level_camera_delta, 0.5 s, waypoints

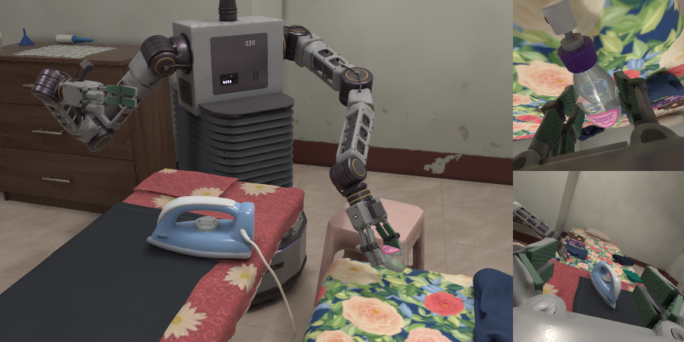R -342 304 1189, 91 7 -41, -40 -12 -91, 112. L 320 688 1074, 37 76 -53, 82 0 57, 55. Camera 781, -1 39 92, 100 2 0

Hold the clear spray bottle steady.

R500452500 L500452500500500500489
